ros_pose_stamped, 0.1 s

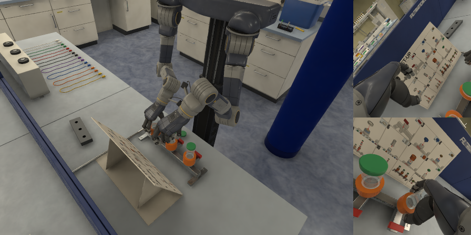R 391 28 107, -2 0 -100, 100 -9 -2, 62, tips 15 8 124, 24 85 125, 6 86 125, -10 40 63, -21 39 58. L 501 239 282, 0 0 -100, -90 44 0, 56, tips 15 -11 124, 24 -82 126, 6 -82 125, -10 -40 66, -22 -39 59. Base. Camera 874 628 895, -53 -50 -68, -71 70 4
right_pose: {position: {x: 0.3910, y: 0.0281, z: 0.1071}, orientation: {x: -0.737, y: -0.676, z: 0.006, w: 0.005}}
right_gripper: {position: 0.0624}
right_thumb: {thumb_x: 0.0151, thumb_y: 0.0079, thumb_z: 0.1245}
right_index: {index_x: 0.0240, index_y: 0.0852, index_z: 0.1254}
right_middle: {middle_x: 0.0063, middle_y: 0.0856, middle_z: 0.1253}
right_ring: {ring_x: -0.0100, ring_y: 0.0402, ring_z: 0.0631}
right_little: {little_x: -0.0213, little_y: 0.0394, little_z: 0.0580}
left_pose: {position: {x: 0.5006, y: 0.2386, z: 0.2823}, orientation: {x: 0.531, y: -0.847, z: -0.002, w: 0.000}}
left_gripper: {position: 0.0558}
left_thumb: {thumb_x: 0.0147, thumb_y: -0.0112, thumb_z: 0.1243}
left_index: {index_x: 0.0239, index_y: -0.0822, index_z: 0.1256}
left_middle: {middle_x: 0.0061, middle_y: -0.0818, middle_z: 0.1254}
left_ring: {ring_x: -0.0097, ring_y: -0.0402, ring_z: 0.0656}
left_little: {little_x: -0.0215, little_y: -0.0393, little_z: 0.0592}
base: {forward: 0.0000, left: 0.0000, turn_left: 0.000}

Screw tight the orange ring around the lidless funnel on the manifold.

right_pose: {position: {x: 0.3913, y: 0.0285, z: 0.1074}, orientation: {x: -0.585, y: -0.811, z: 0.002, w: 0.000}}
right_gripper: {position: 0.0623}
right_thumb: {thumb_x: 0.0151, thumb_y: 0.0084, thumb_z: 0.1245}
right_index: {index_x: 0.0240, index_y: 0.0849, index_z: 0.1253}
right_middle: {middle_x: 0.0063, middle_y: 0.0853, middle_z: 0.1253}
right_ring: {ring_x: -0.0100, ring_y: 0.0402, ring_z: 0.0651}
right_little: {little_x: -0.0209, little_y: 0.0395, little_z: 0.0585}
left_pose: {position: {x: 0.5009, y: 0.2389, z: 0.2822}, orientation: {x: 0.531, y: -0.847, z: -0.002, w: 0.000}}
left_gripper: {position: 0.0562}
left_thumb: {thumb_x: 0.0147, thumb_y: -0.0113, thumb_z: 0.1244}
left_index: {index_x: 0.0238, index_y: -0.0824, index_z: 0.1256}
left_middle: {middle_x: 0.0061, middle_y: -0.0819, middle_z: 0.1253}
left_ring: {ring_x: -0.0098, ring_y: -0.0403, ring_z: 0.0652}
left_little: {little_x: -0.0214, little_y: -0.0395, little_z: 0.0587}
base: {forward: -0.0001, left: 0.0001, turn_left: 0.000}
